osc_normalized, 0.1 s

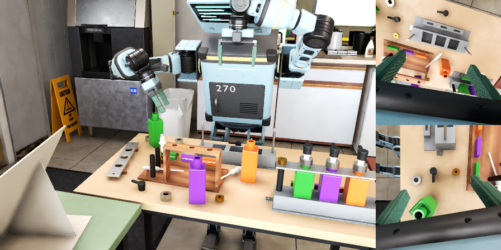R 459 -250 198, -5 48 -88, 98 18 4, 110. L 432 27 378, 0 0 -100, 0 100 0, 110. Base. Camera 1664 152 576, -91 -23 -34, -24 97 0

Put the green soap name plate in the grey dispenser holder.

[0.025, 0.062, -0.018, -0.062, 0.030, -0.021, -1.00, 0.000, 0.000, 0.000, 0.000, 0.000, 0.000, -1.00, 0.000, 0.000, 0.000]
